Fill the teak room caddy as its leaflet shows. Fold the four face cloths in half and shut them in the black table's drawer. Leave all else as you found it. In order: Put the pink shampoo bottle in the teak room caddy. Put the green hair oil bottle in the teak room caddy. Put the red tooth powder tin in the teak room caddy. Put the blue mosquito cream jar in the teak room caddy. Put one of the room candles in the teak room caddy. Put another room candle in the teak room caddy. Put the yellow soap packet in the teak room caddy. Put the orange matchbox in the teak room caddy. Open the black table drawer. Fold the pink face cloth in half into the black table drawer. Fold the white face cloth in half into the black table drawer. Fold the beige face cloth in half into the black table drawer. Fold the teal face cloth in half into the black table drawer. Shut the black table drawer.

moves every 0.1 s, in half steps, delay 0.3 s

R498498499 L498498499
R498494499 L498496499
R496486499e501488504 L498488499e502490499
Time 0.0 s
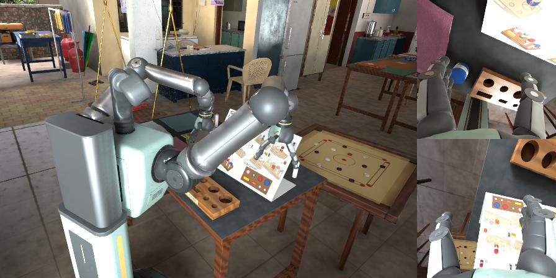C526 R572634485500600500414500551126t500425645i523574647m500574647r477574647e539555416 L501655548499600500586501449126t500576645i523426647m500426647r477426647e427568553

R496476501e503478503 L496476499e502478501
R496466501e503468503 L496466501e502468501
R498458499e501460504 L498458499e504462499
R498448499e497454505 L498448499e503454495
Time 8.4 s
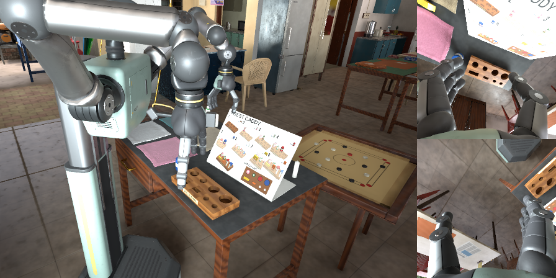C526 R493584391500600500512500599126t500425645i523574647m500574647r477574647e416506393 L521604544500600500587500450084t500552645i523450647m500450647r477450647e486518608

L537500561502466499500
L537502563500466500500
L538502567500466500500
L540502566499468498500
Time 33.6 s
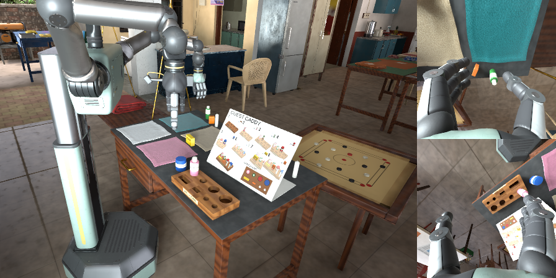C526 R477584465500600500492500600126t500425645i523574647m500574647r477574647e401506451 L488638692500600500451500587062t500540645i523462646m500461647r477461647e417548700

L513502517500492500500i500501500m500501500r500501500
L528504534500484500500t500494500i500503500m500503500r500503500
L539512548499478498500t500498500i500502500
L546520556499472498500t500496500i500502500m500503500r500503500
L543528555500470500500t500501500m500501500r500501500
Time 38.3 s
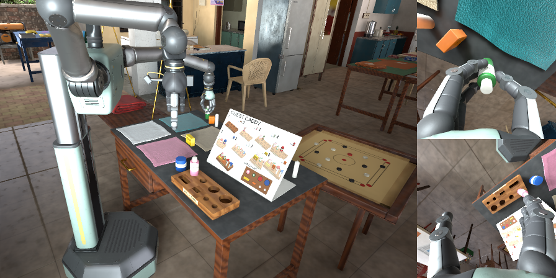C526 R477584465500600500492500600126t500425645i523574647m500574647r477574647e401506451 L506673713500600500415500553028t500524645i523494646m500478647r477493647e440573687

Lt500492498m500507499
Lm500508498
Li500501500
hold
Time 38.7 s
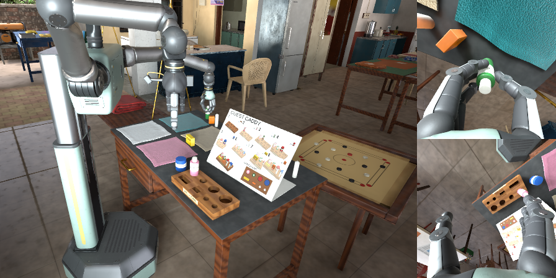C526 R477584465500600500492500600126t500425645i523574647m500574647r477574647e401506451 L506673713500600500415500553027t500522644i523495645m500478647r477493646e440573687

L497498497
hold
hold
hold
L495470497
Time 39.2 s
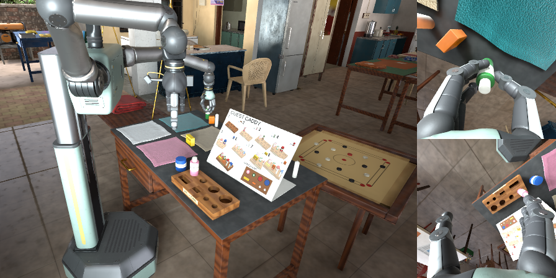C526 R477584465500600500492500600126t500425645i523574647m500574647r477574647e401506451 L506673713500600500415500553027t500522644i523496645m500478647r477494646e440573687

L493442498
L491426496
L489424490500504500500m500509497
L484436479500516500500t500491497i500501499r500504499
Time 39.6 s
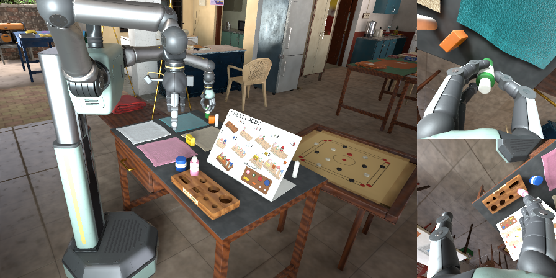C526 R477584465500600500492500600126t500425645i523574647m500574647r477574647e401506451 L505667713500600500415500553027t500522644i523496645m500477647r477494646e438570689

L481452468500528500500t500490497i500502499m500510497r500505499
L473460451500532500500t500489496
L463462437501532502500m500511497r500505498
L456464425500532500500e460474523
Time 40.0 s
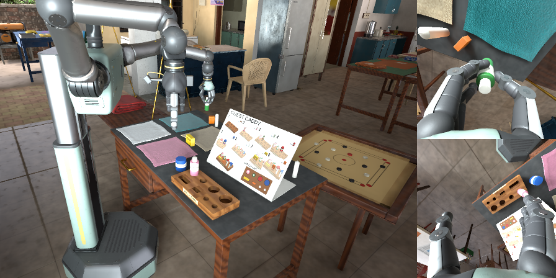C526 R477584465500600500492500600126t500425645i523574647m500574647r477574647e401506451 L503653709501600500422501563026t500522644i523497644m500478647r477494646e432562693

L451468414500534500500
L447474406500534500500
L446476404501532502500i500501500m500513496r500503499e475478508
L449482406499532502500e484474502
